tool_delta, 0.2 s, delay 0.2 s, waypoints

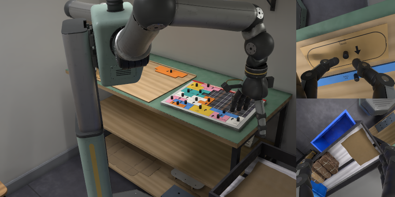R 284 533 823, 0 100 0, -20 0 98, 126, tips 0 -75 145, 23 74 147, 0 74 147, -23 74 147. L -401 812 1983, 0 100 0, -43 -1 90, 25, tips 0 22 145, 23 -103 129, 0 -20 147, -23 -102 129. Base. Camera 873, -2 48 88, 100 5 0

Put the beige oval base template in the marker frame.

R500500500i500500500m500500500r500500500 L500499517500500500501t500500500i500501501m500500499r500499500 B500500500
